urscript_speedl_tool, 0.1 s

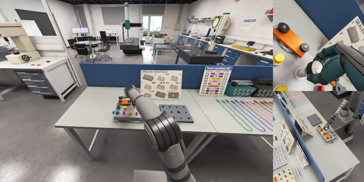R -22 507 541, 5 100 -1, 14 0 99, 32, tips 13 15 104, 21 58 105, 5 61 105. Base. Camera 639, 0 59 81, 100 0 0

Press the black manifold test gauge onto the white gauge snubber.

speedl(in_tool([0.001, 0.001, 0.006, 0.00, 0.00, 0.00]), a=5)
rq_move(202)
set_thumb([0.000, 0.000, 0.000])
set_index([0.000, 0.000, 0.000])
set_middle([0.000, 0.000, 0.000])
set_base([0.000, 0.000, 0.00])
